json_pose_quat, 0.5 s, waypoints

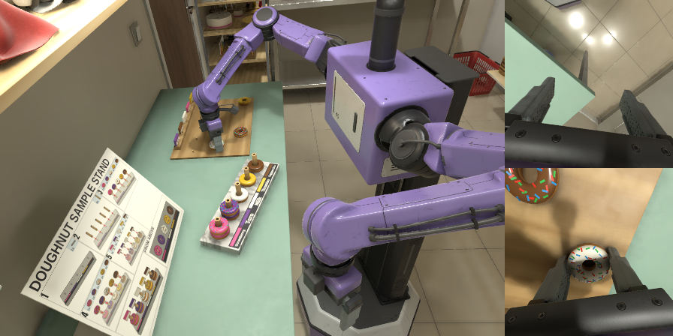R 492 -312 26, 0 0 -100, -19 98 0, 56. L 334 440 171, 0 0 -100, -34 94 0, 94. Base. Camera 472 741 780, -7 -76 -65, -98 18 -10
{"right": {"position": [0.492, -0.312, 0.026], "rotation": [0.000, 0.098, -0.995, 0.001], "gripper": 0.056}, "left": {"position": [0.334, 0.440, 0.171], "rotation": [0.001, 0.174, -0.985, -0.001], "gripper": 0.094}, "base": [0.000, 0.000, 0.000]}

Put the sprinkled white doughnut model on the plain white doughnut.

{"right": {"position": [0.481, -0.230, 0.090], "gripper": 0.048}}
